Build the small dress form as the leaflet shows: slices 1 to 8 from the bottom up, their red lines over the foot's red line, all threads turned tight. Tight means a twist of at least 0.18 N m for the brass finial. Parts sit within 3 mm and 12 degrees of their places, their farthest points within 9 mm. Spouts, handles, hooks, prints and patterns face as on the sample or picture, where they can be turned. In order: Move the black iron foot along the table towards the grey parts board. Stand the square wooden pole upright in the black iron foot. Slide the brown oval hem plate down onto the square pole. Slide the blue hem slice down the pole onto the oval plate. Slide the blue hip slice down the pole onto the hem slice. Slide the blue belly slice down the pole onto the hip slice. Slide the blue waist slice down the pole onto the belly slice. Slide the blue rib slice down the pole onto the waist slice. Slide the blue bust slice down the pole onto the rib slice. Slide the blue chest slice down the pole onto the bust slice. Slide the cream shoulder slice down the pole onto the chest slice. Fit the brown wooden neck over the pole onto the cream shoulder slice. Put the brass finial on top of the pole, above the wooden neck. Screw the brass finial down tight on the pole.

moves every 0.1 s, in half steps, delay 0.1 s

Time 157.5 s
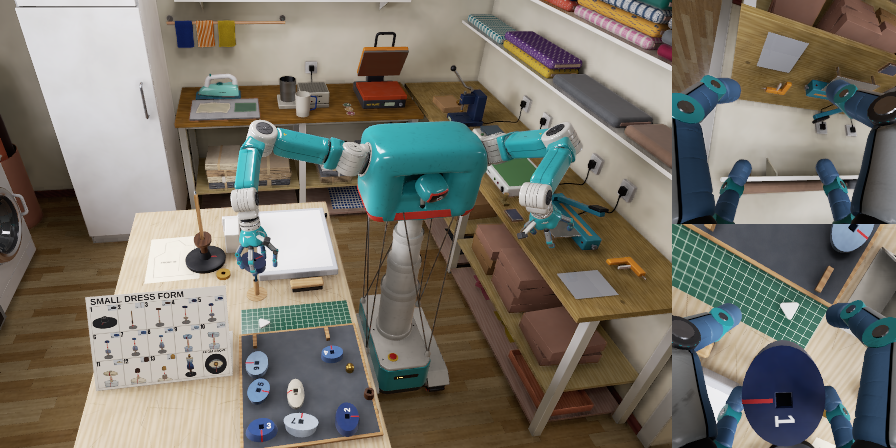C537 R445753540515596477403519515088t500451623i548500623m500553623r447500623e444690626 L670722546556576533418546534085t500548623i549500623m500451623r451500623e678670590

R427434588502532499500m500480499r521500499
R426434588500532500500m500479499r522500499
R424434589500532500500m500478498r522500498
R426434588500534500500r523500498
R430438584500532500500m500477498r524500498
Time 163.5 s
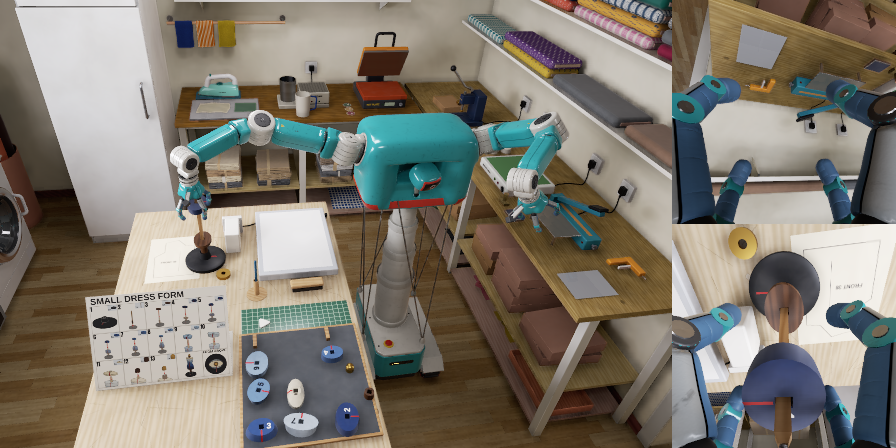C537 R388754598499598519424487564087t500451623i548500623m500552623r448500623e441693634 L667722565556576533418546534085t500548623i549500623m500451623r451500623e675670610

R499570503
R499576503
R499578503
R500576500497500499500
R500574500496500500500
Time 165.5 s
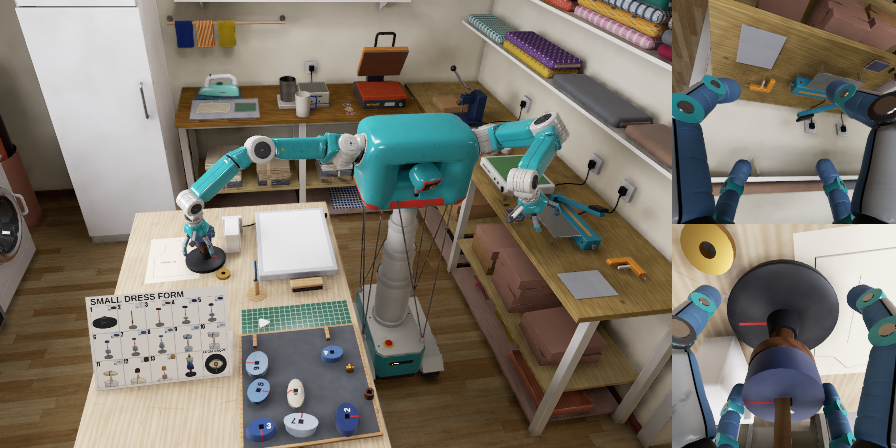C537 R387786597498597524424483563105t500435623i565500623m500553626r446500626e442704623 L667723565556576533418546534085t500548623i549500623m500451623r451500623e675670610

Rm500500499r502500500
Rm500502499r500500499
Rm500504499r498500499
Rm500506499r497500499
Rm500507498r495500499
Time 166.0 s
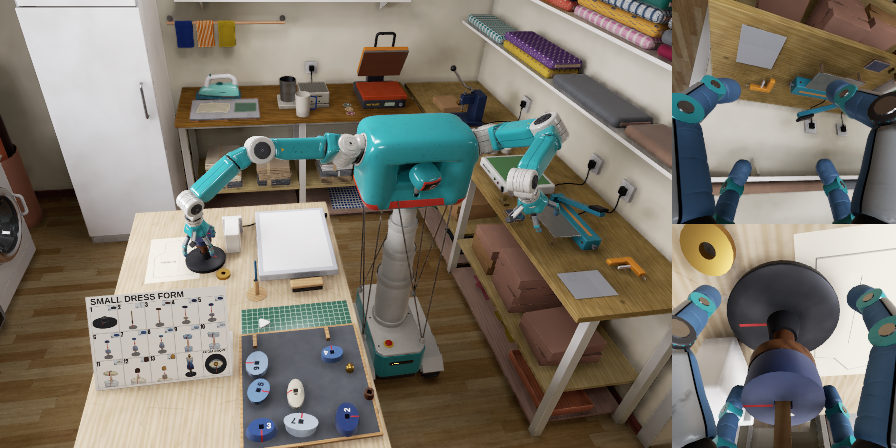C537 R387787598498597524424483563108t500435623i565500623m500557625r444500625e442704623 L667722565556576533418546534085t500548623i549500623m500451623r451500623e675670610

Rm500507498r494500499
Rm500506499r493500499
hold
Rr496500499
Rr498500499
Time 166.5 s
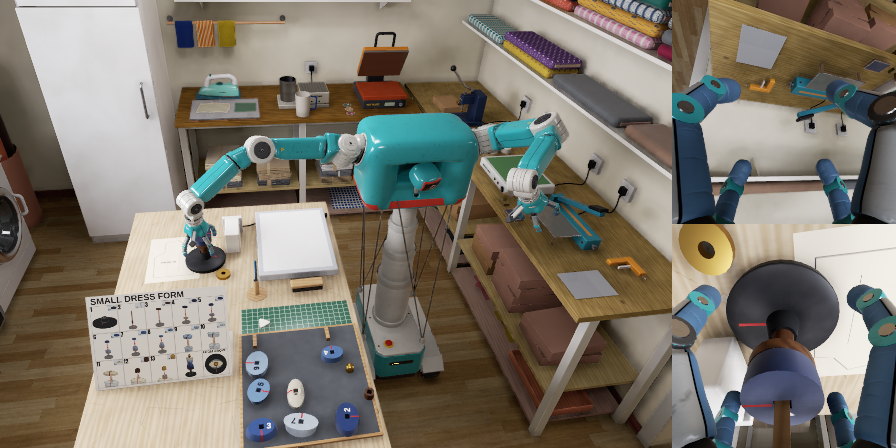C537 R387787598498597524424483563117t500435623i565500623m500565624r436500624e442704623 L667722565556576533418546534085t500548623i549500623m500451623r451500623e675670610

hold
hold
hold
hold
R499498503
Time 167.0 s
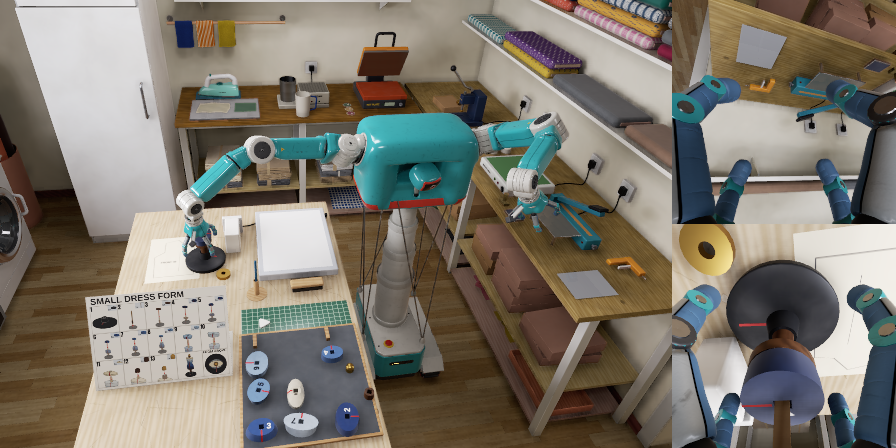C537 R387787598498597524424483563117t500435623i565500623m500566624r435500623e442704623 L667722565556576533418546534085t500548623i549500623m500451623r451500623e675670610

hold
hold
hold
R501492493
R502484481
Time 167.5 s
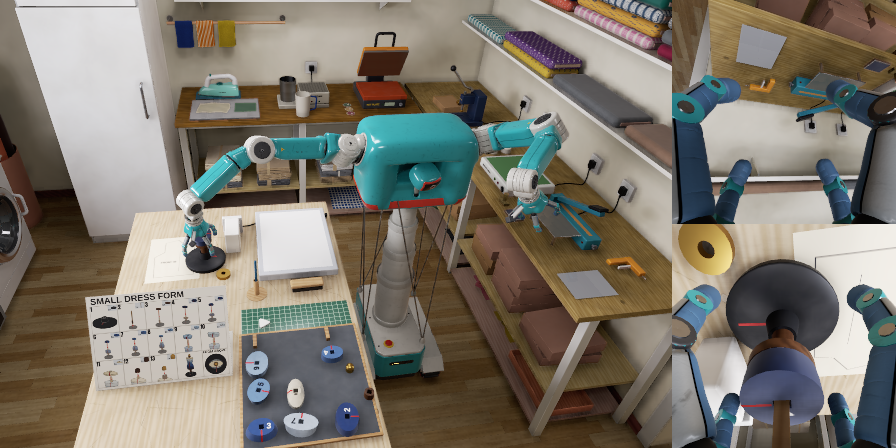C537 R387787598498597524424483563117t500435623i565500623m500566624r435500623e442704623 L667722565556576533418546534085t500548623i549500623m500451623r451500623e675670610

R503472461
R505464444t500501500i499500500m500498500r501500500
R514460433t500505501i495500501m500495501r506500501
R520458432498500501500t500501500i499500500m500499500r501500500
R536460433496500500500t500504501i495500501m500495501r506500501
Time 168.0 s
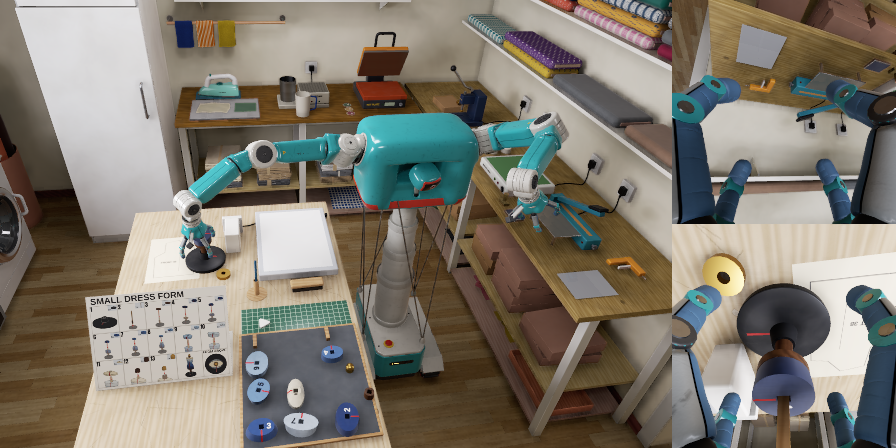C537 R389779584498597523424483563112t500437624i563500624m500563624r437500623e445706615 L667722565556576533418546534085t500548623i549500623m500451623r451500623e675670610

R556462437t500498499i501500499m500501499r498500499
R577466439495500498500
R594468442493502499500
R607470445490502498500t500499500r499500500
R614472446490502498500i501500500
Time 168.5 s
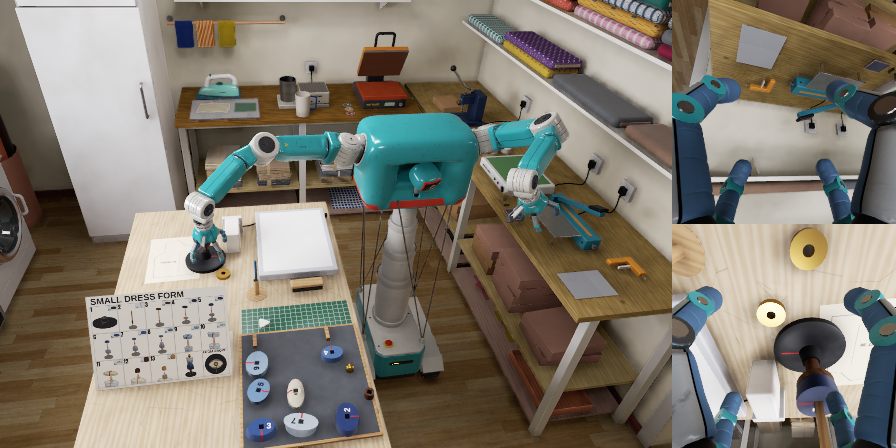C537 R408770567498598519425487564114t500436623i563500623m500563623r436500623e445696618 L667722565556576533418546534085t500548623i549500623m500451623r451500623e675670610

R614474446491502500500
R615476445491502500500
R614484446490502498500
R613494448490502498500
R611508449492502497500e519496462
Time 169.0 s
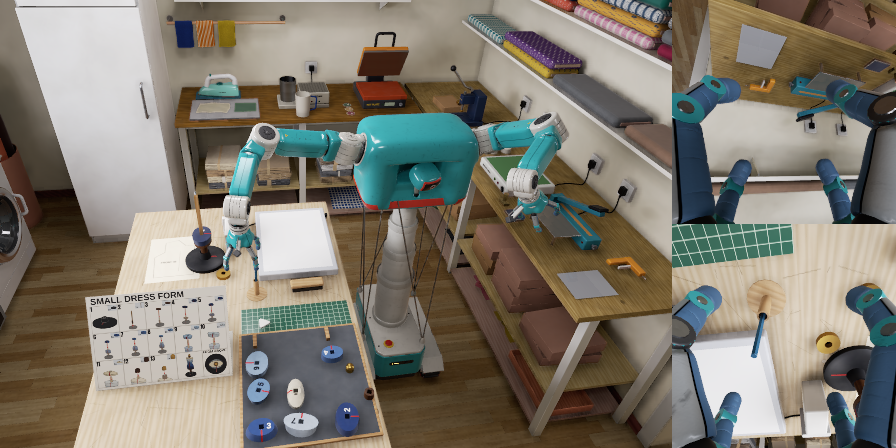C537 R439766552499600509426493566115t500436623i564500623m500564623r436500623e447693616 L667722565556576533418546534085t500548623i549500623m500451623r451500623e675670610

R608522448492502497500e525496452
R607536449491502500500
R605546450491502500500
R603554451491502500500
R603556451491502500500
